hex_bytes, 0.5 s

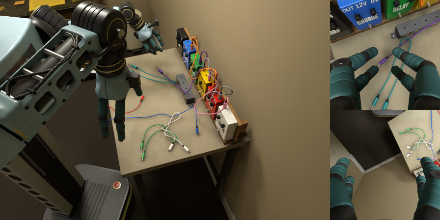R -115 443 354, 0 100 0, 23 0 97, 112, tips 19 -66 131, 19 66 131, -19 66 131, -19 -66 131. L -64 727 959, 53 84 -5, -10 1 -99, 23, tips 19 20 131, 19 -19 131, -19 -19 131, -19 19 131. Base. Camera 888, -3 78 62, 100 4 0

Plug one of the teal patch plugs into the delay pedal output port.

8008008008008008000008008008008008008008008008008008008003BA86C7E3722453A65CC3800800800800800800800800800800800800800800800
